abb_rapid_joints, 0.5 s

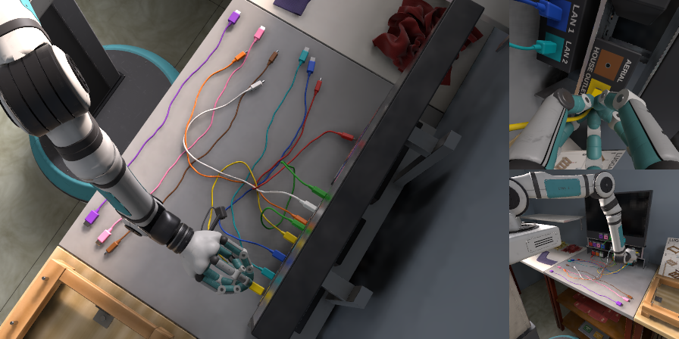R joints 29 78 88 -31 -61 43, 727 -234 136, 95 -1 -30, 24 -59 77, 4, tips 0 -11 145, 9 -3 143, 6 8 143, -5 7 143, -12 -2 145. Torso joints 875. Base. Camera 748 -245 1274, -11 19 -98, 85 53 1
MoveAbsJ [28.5,78.2,88.5,-30.8,-61.1,42.9], vmax, fine, tool0;
g_MoveTo 3.9;
Set_thumb [0.0,-11.1,145.0];
Set_index [8.7,-3.3,142.9];
Set_middle [6.1,8.0,143.4];
Set_ring [-5.3,6.8,143.0];
Set_little [-12.4,-2.3,145.2];
Set_torso [875.2];
Set_base [0.0,0.0,0.0];

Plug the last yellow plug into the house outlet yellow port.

MoveAbsJ [28.1,78.6,87.3,-30.5,-60.4,43.2], vmax, fine, tool0;
g_MoveTo 0.0;
Set_thumb [0.0,-4.8,141.8];
Set_index [0.7,0.0,138.7];
Set_middle [1.2,1.5,139.1];
Set_ring [-0.5,0.0,139.0];
Set_little [-0.2,-0.6,139.1];
Set_base [0.1,0.0,0.0];
